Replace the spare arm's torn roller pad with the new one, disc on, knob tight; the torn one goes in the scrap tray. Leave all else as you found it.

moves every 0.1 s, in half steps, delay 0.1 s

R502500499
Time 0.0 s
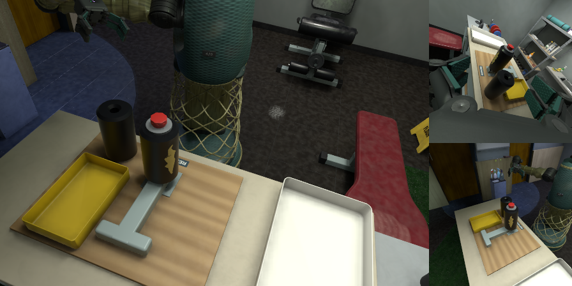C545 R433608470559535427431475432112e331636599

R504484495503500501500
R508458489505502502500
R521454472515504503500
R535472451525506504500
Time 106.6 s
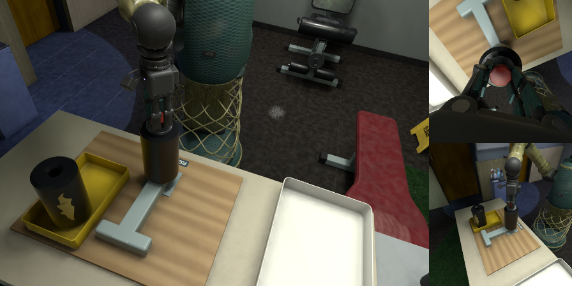C545 R479622396500600501457499590039e423548501

hold
hold
R501498497500518500500
R501498497500532500500
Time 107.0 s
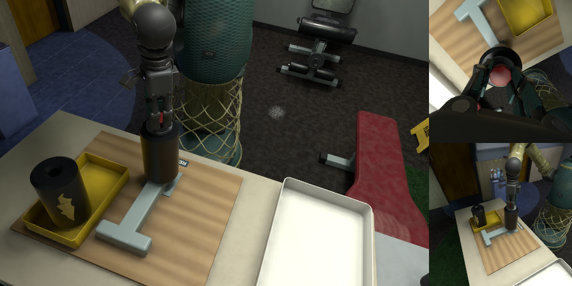C545 R479622396500600500463500593039e424547502

R501498497500538500500
R501498497500540500500
R501498497500540500500
R501498497498538501500
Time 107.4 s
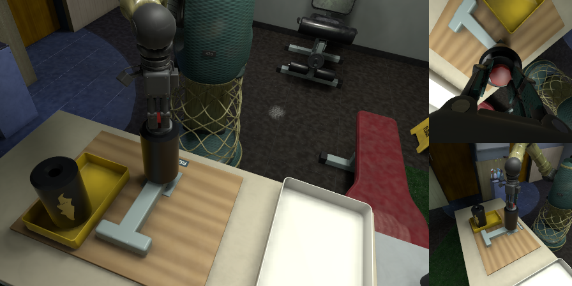C545 R479622396500600501487499599040e426545502

R501498497497526499500
hold
hold
R500498500498506501512
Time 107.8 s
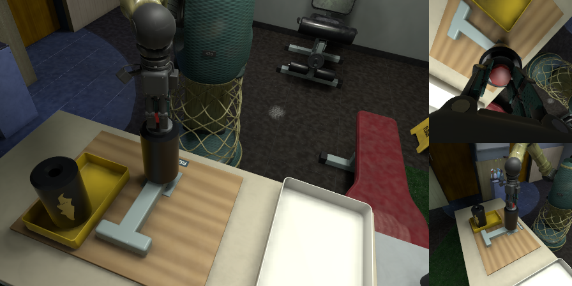C545 R479622396500600500499500600040e428544503

hold
hold
R501498502500502500500
hold
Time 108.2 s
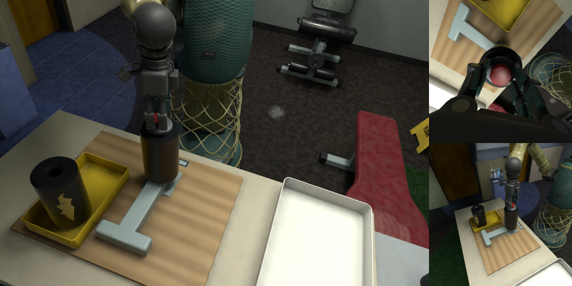C545 R479622396500600500501500600052e428543503

hold
R500500500
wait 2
R500474500499500498506
R501452502496500497518
R501450502486500492500e468490525
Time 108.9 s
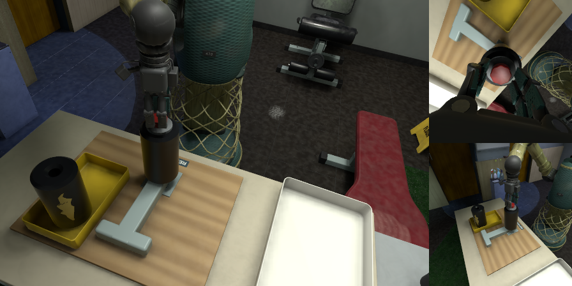C545 R479618396501600500501500600057e428543504

R502462499476500486515e438498532
R496474497471500484500e430496539
R498480501470500482511
R501486506470500482500
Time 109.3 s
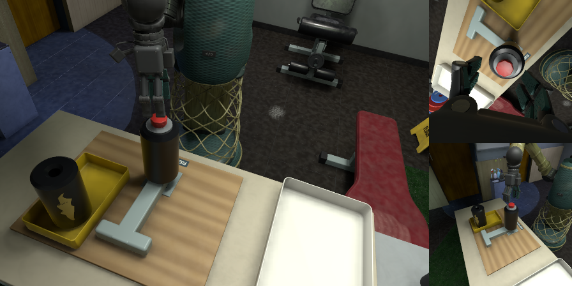C545 R479611396510598482502518598084e418541511

R500492509472500481509
R494498510472500481500
R491502512470500482500
R493502516470500482500
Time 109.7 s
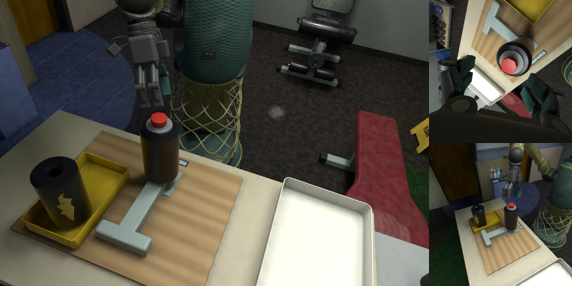C545 R479610397521591464505536593099e405540520

R495496516470500482500
R496492514472500483500
R495486512472500483500
R497482511472500483500
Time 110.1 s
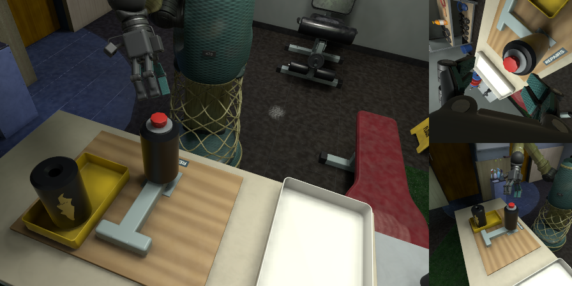C545 R477609401533575443512556582099e394539531

R497476511476498486500
R497476511483498489500
R496480509489500492500
R498488505494500497500
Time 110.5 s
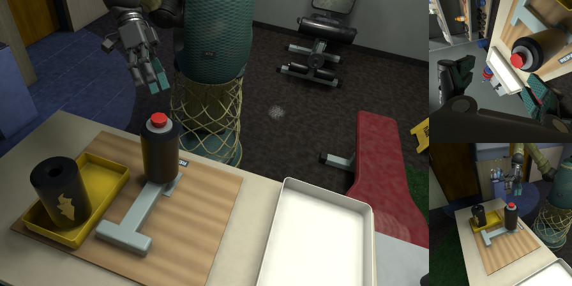C545 R476604403540562432518567572099e389538539

hold
R502500499500500500500
hold
hold
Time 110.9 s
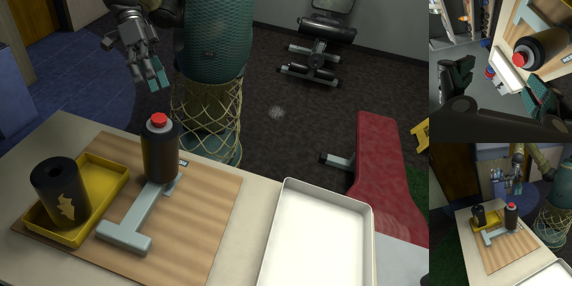C545 R476603403541560431519568571099e389538541

hold
hold
hold
hold
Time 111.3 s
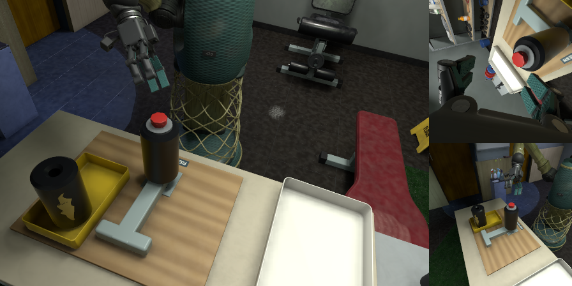C545 R476603403541560431519568571099e389538541

hold
hold
hold
hold
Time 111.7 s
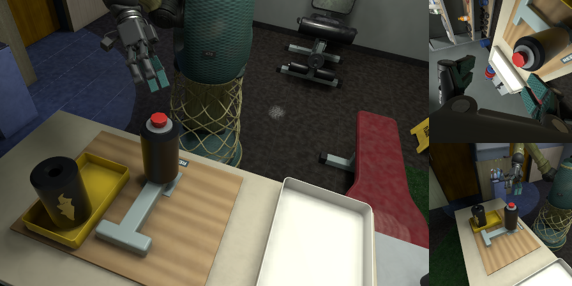C545 R476603403541560431519568571100e389538541

done
